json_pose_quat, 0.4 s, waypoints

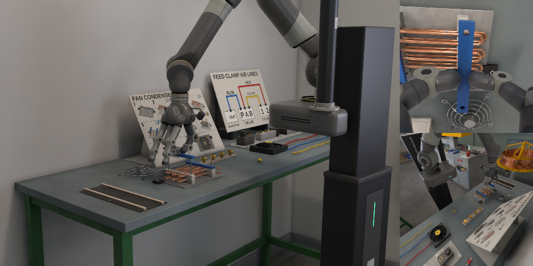R 340 397 101, -1 2 -100, -10 99 2, 8, tips 0 -19 159, 30 96 176, 0 12 161, -30 97 176. Base. Camera -866 1416 466, 72 -67 -18, -68 -73 0
{"arm": {"position": [0.340, 0.397, 0.101], "rotation": [0.002, 0.052, -0.999, -0.012], "gripper": 0.008, "thumb": [0.000, -0.019, 0.159], "index": [0.030, 0.096, 0.176], "middle": [0.000, 0.012, 0.161], "ring": [-0.030, 0.097, 0.176]}, "base": [0.000, 0.000, 0.000]}

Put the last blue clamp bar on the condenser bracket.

{"arm": {"position": [0.344, 0.393, 0.087], "rotation": [0.000, 0.044, -0.999, -0.013], "gripper": 0.000, "thumb": [0.000, -0.013, 0.155], "middle": [0.000, 0.002, 0.155]}}
